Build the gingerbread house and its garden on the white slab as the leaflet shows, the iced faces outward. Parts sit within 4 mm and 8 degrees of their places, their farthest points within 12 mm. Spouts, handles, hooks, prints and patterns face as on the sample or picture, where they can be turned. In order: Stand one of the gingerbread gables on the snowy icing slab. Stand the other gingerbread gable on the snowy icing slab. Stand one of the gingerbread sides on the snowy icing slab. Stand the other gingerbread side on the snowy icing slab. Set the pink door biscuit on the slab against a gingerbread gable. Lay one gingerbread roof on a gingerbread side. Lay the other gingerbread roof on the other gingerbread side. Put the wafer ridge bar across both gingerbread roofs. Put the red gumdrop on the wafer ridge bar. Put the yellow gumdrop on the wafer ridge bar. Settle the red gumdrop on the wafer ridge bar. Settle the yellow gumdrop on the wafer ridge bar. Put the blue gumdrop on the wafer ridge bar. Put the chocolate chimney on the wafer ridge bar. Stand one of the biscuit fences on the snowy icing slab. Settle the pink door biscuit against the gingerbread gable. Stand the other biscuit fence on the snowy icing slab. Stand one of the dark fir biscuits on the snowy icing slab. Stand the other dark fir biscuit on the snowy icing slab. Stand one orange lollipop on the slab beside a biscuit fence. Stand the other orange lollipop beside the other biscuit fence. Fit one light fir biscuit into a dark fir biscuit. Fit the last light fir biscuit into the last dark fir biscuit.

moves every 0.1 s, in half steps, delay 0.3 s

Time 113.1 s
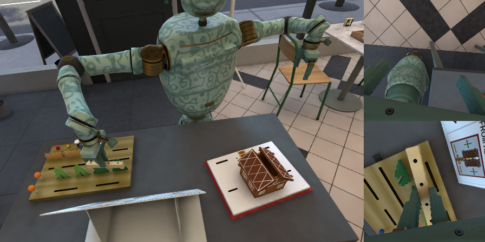C543 R419664364499600500495500400017e388597428 L638646478500600500498500400110e636613547

R608488495501526498500
R608488495500526500500
R607488497500526500500
R609488498501526498500
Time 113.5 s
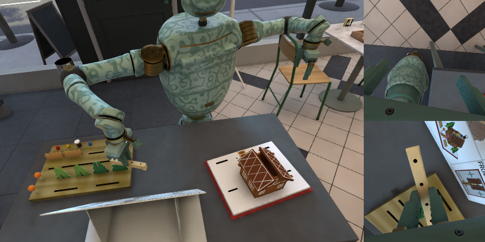C543 R442662363500600500476500403017e392601415 L638646478500600500498500400110e636613547

R608488495501524498500e570522426
R608490495500524500500
R607488497498526499500
R607488497498526499500
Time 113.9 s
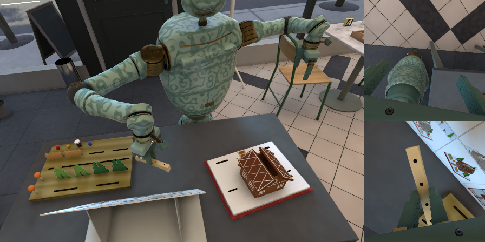C543 R466659362500600501458501409017e404609399 L638646478500600500498500400110e636613547

R607488497501526498500
R607488497501526498500
R607488497501526498500
R607488497498524499500
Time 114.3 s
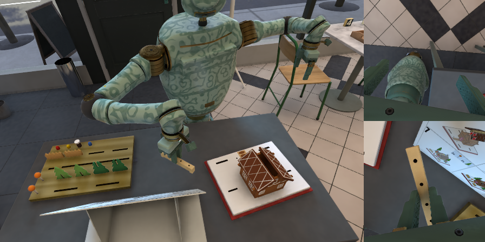C543 R486657361500600500444500417017e421612384 L638646478500600500498500400110e636613547

R607488497498524499500
R607488497501526498500
R607488497501526498500
R606488496498524499500
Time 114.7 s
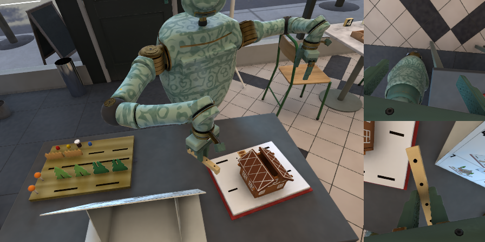C543 R512655360499600501428500431017e443610375 L638646478500600500498500400110e636613547

R606488496498524499500e607492506
R606490496499526497500
R606492496501526498500
R601496496501524498500
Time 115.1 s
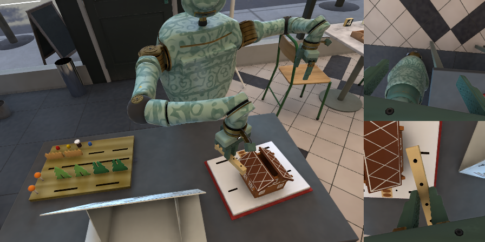C543 R536652359499600501416499446017e466605372 L638646478500600500498500400110e636613547

R591502497499522497500
R559518499498514499500
R526530498498506499500
R505526496
